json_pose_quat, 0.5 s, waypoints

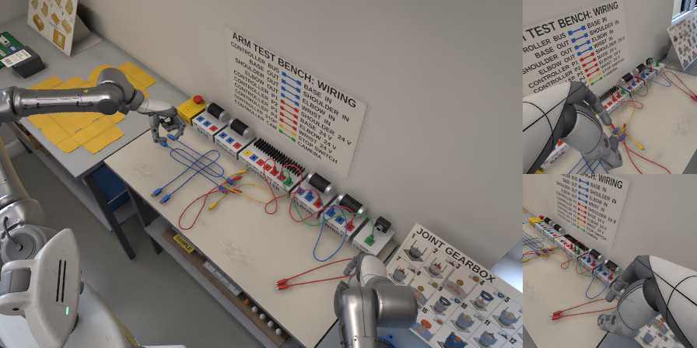R 564 -329 1123, -12 32 -94, 93 37 0, 12, tips 15 31 134, 17 71 135, 7 47 80, -11 43 71. L 563 329 1123, -13 -32 -94, -93 37 0, 10, tips 17 -32 122, 18 -70 124, 7 -47 81, -11 -44 72. Base. Camera 133 -455 2058, 44 42 -79, 69 -73 0
{"right": {"position": [0.564, -0.329, 1.123], "rotation": [0.143, -0.554, -0.814, -0.098], "gripper": 0.012, "thumb": [0.015, 0.031, 0.134], "index": [0.017, 0.071, 0.135], "middle": [0.007, 0.047, 0.080], "ring": [-0.011, 0.043, 0.071]}, "left": {"position": [0.563, 0.329, 1.123], "rotation": [0.144, 0.551, -0.816, 0.097], "gripper": 0.010, "thumb": [0.017, -0.032, 0.122], "index": [0.018, -0.070, 0.124], "middle": [0.007, -0.047, 0.081], "ring": [-0.011, -0.044, 0.072]}, "base": [0.000, 0.000, 0.000]}

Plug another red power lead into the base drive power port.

{"right": {"position": [0.563, -0.330, 1.123], "rotation": [0.144, -0.554, -0.814, -0.098], "thumb": [0.015, 0.030, 0.134], "index": [0.016, 0.071, 0.135]}, "left": {"position": [0.625, 0.301, 1.034], "rotation": [0.091, 0.766, -0.627, 0.111], "thumb": [0.016, -0.031, 0.122], "middle": [0.006, -0.047, 0.080], "ring": [-0.010, -0.044, 0.071]}}
